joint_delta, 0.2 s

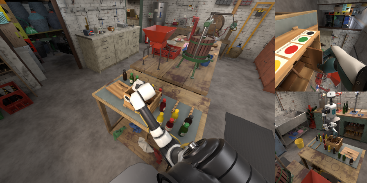R joints 13 17 119 -8 -76 -39, 502 -394 196, 30 -73 -62, 92 40 -2, 1, tips 15 38 125, 24 55 126, 6 53 126, -10 43 56, -22 42 51. Torso joints 355. Base. Head -35 40. Camera 76 -52 664, 61 -43 -67, -57 -82 2

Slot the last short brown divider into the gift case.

R503549491595467561499t500512496i499496499m499493497r500500500l500500500 B500500500
